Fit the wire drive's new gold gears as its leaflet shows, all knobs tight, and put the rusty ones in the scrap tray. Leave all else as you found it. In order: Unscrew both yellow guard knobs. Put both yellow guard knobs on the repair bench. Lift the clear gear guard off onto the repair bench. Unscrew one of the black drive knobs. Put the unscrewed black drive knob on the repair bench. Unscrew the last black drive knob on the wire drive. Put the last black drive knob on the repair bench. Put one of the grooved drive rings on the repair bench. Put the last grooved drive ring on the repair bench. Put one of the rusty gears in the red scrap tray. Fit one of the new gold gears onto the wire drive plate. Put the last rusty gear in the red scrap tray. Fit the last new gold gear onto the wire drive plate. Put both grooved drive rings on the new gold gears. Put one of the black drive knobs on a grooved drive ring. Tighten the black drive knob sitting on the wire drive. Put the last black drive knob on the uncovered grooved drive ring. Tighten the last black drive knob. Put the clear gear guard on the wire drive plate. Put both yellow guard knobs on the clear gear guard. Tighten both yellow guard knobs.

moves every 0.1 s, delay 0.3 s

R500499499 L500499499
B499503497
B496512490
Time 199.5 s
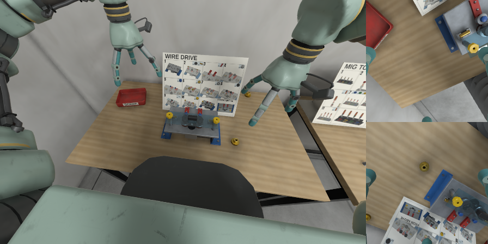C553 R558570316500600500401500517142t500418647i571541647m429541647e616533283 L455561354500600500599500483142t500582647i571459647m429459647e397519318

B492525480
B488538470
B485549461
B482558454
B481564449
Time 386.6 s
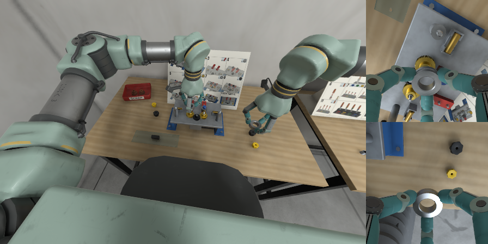C553 R564592314500600500581500442033t500476646i522513646m479512645e620523273 L505601348500600501428500569034t500524646i522487646m479488646e436540334

hold
hold
L498498499
L497498499
hold
R498498499 L498499499
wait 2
Ri484489492 L500501499
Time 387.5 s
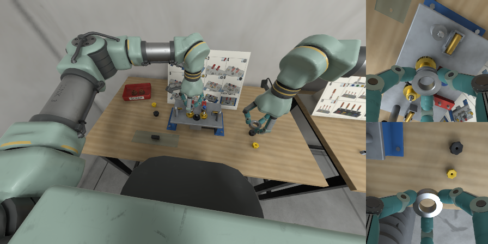C553 R564592314500600500581500442033t500476646i522513646m479512645e620523273 L505601348500600500428500569034t500524646i522487646m479488646e436540334

L500503498499500500500
L500507498
L500510498
L499513499
L499515499
L499516499
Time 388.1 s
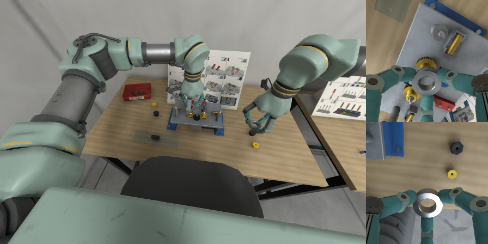C553 R564592314500600500581500442033t500476646i522512646m479512645e620523273 L505603348500600500428500569034t500524646i522487646m479488646e436541334

L499515499
L499511499
L499508499
L499504499
hold
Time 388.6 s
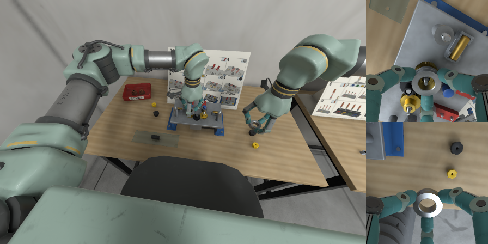C553 R564592314500600500581500442033t500476646i522512646m479512645e620523273 L505610348500600499428500569034t500524646i522487646m479488646e436545335

hold
Lt500489496i487508495m512507495
Lt500496499i496503499m504502499
Lt500501500i501500500m499500500
R498499500 Lt500502500i502499500m498499500
R491498502 L499496499t500503500i503499500m498498500
R480497505 L499491499t500503500i503499500m497498500
R462495511 L499481499m498499500
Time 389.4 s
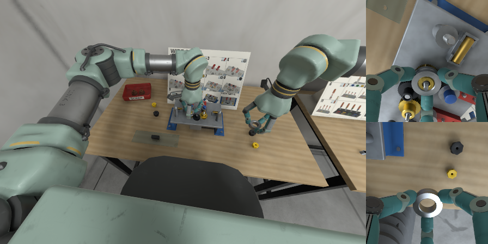C553 R564592314500600500581500442033t500476646i522512646m479512645e620523273 L505611348500600500428500569036t500525646i523486646m477487646e437546335

R446494518 L498473501t500503500i501499500m498499500
R435495527 L496469510500497500500i501499500m498499500
R431497534 L493470521500495500500t500502500
R433501541 L481477533500491500500t500502500i501499500
R437505546 L467485539500489500500
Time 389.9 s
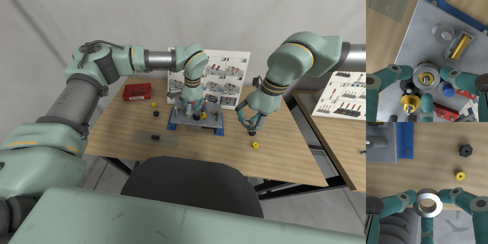C553 R550591320500600500581500442033t500476646i522512646m479512645e609521285 L505604348500600500427500569044t500530646i526485646m474485646e436542334

R444512548 L451497536500488500500
R451519547501500500500 L440506528500487500500
R465523536 L434516516501487500500
R479523523 L432522508501487500500
R491516510 L433528501501487500500
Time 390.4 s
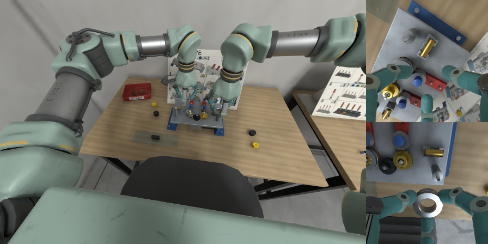C553 R527594338500600499581499442033t500476646i522512646m479512645e586523303 L493599362500600499419500558047t500532646i527484646m473484646e429538333

L437532498500487500500
L444537497500487500500
L452541497500488500500
L466537498500490500500
L480529498500493500500
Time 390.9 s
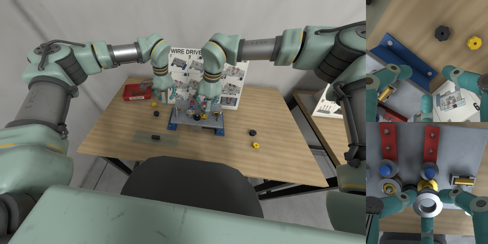C553 R522601344500600500581500442033t500476646i522512646m479512645e580528307 L470609365500600500410500544047t500532646i527484646m473484646e408546328

L491517498
hold
hold
hold
hold
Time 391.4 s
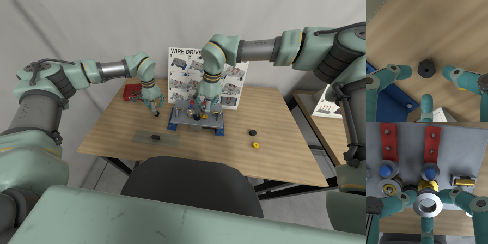C553 R522601344500600500581500442033t500476646i522512646m479512645e580528307 L459622365501600500406501534047t500532646i527484646m473484646e401553325

hold
hold
R502499499 L503498499
hold
hold
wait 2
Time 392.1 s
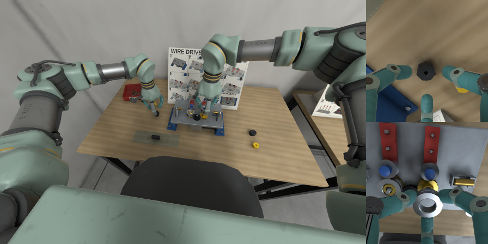C553 R522601345500600500581500442033t500476646i522512646m479512645e580528307 L459622365501600500406501534047t500532646i527484646m473484646e401553326

R501501498 L501502498500500501500
R501505498 L501507498
R501511499 L501513497
R501515499 L501517498
R500518499 L501516498501500500500
R500518499 L501514499
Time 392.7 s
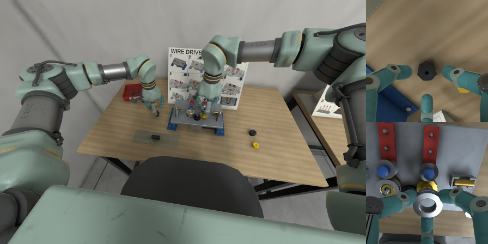C553 R522603344500600500581500442033t500476646i522512646m479512645e581529307 L460624365500600500406500534047t500532646i527484646m473484646e402554326

R500516498
R501512498
R501507498
hold
hold
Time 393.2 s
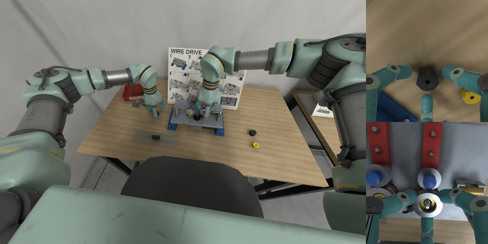C553 R522610344500600500581500442033t500476646i522512646m479512645e581533308 L460629365500600500406500534047t500532646i527484646m473484646e402557326

hold
R501500499t500507497i492494497m508495497 L500499499t500493500i493504500m506504500
Rt500499500i499500500m501500500 Lt500489500i490506500m509505500
Rt500498500i501501500m499501500 L500500499m509505500
R500499499t500497500i502501500m498501500 Lt500498500i496503499m504502499
R500496499t500497500i503502500m497502500 Lt500490496i486508493m514508493
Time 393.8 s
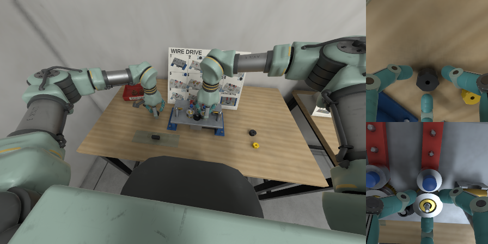C553 R522611345500600500581500442035t500475646i523513646m478513646e581534309 L460629365500600500406500534033t500524646i521488647m478488646e402557326

R500490499t500497500i503502500m497502500 Lt500481490i475514484m525514484
R500481499t500497500 Lt500475487i470517479m530517480
R502473500500499500500t500497500m498501500 Li471516480
R508471508500494500500
R517473519500488500500t500498500i501501500m498501500
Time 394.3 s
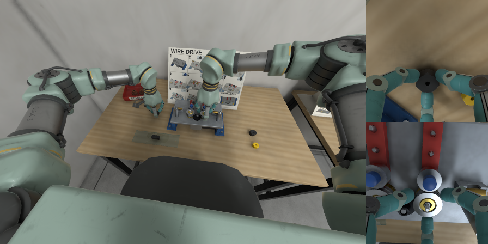C553 R522609345500600500581500442043t500471646i526515646m475515646e580533308 L460630365500600500406500534025t500521645i517491645m482490645e402558326

R533481528500480500500
R549489529500475500500m499500501 L501497499m528517481
R563499520500471500500 L501493499
R570507506500469500500 L501486499
R571513491500469500500 L504472499500497500500
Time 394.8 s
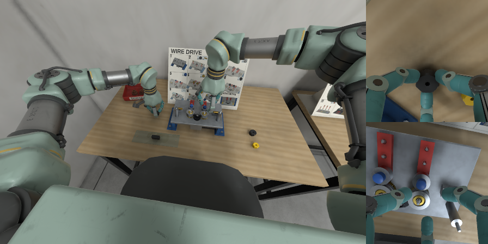C553 R530600352500600500590500456047t500468646i527516646m473516646e583527306 L460630365500600500406500534024t500521645i517491645m482489645e402558326

R569518479501469500500 L508459501500493500500
R566521470501469500500 L519448503500489500500
R563524465500468500500 L530444506500486500500
R561526461500468500500 L544446507500485500500
R558528459500469500500 L554452505500484500500
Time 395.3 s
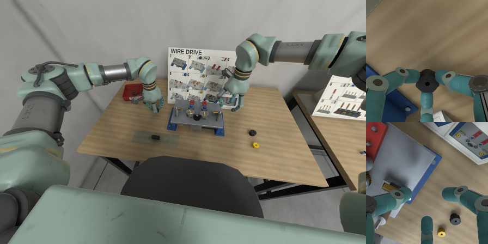C553 R559606347500600500600500501047t500468646i527516646m473516647e601529296 L462617365500600500404500527024t500521645i517491645m482490645e403552326

R555529460500470500500 L562461499500484501500
R549529462500472500500 L566469491500484500500
R538525470499477500500 L566477479500484500500
R526520479500484500500 L563484468500485500500
R513512488500491500500 L556493459500485500500
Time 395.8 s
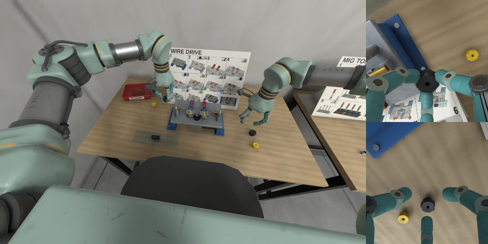C553 R580617332500600501591500541047t500468646i527516646m473516647e619534279 L484601365499600500400499506024t500521645i517491645m482490645e419543332

L548500455500486500500
R500501497 L535505461500489499500
L523507471500492499500
L511505483t500477487i472515481m528518481
hold
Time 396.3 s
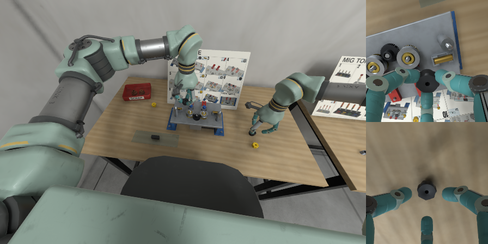C553 R585622328499600500586500551047t500468646i527516646m473516647e623537274 L504599350499600500401499487024t500521645i517491645m482490645e435543334

hold
hold
hold
hold
hold
R498498499 L498499499
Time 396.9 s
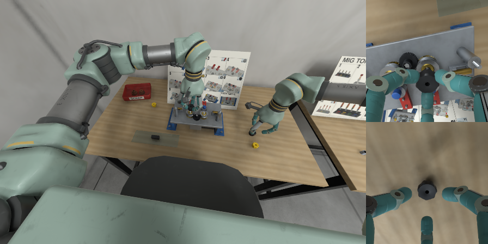C553 R585622328500600500586500551047t500468646i527516646m473516647e623537274 L506601347500600500401500484024t500520645i517490645m481490645e437545335

L497499499
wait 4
R498502501500499499500 L499501499
R497507501 L500503499
R497513501499500499500 L500506499i473516481
R498517500 L499508499
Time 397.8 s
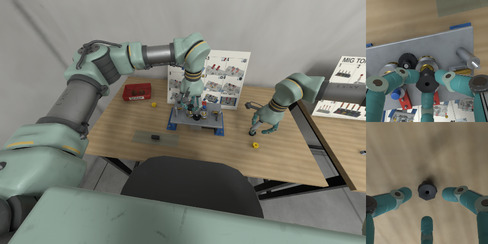C553 R585622328500600500586500551047t500468646i527516646m473516647e623537274 L505601347500600500401500484024t500520645i517490645m481490645e436545335

R498516500 L499508499
R499514499500500500500 L499507499
R499508499 L499504499
hold
hold
